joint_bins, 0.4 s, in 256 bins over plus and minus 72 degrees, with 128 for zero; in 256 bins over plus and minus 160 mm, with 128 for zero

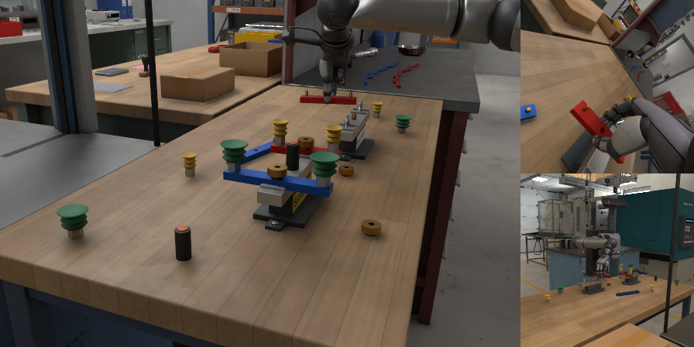R joints 142 87 41 99 56 97 -85, 415 -511 995, 0 0 -100, 3 -100 0, 19, tips 13 24 104, 19 55 105, 5 55 105, -8 36 47. Torso joints 772. Base. Camera 288 456 1204, 25 -90 -37, -96 -27 2

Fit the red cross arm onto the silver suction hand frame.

132 142 136 117 115 128 109 12 127 128 128 128 128 128 128 128 128 128 128 128 128 128 128 128
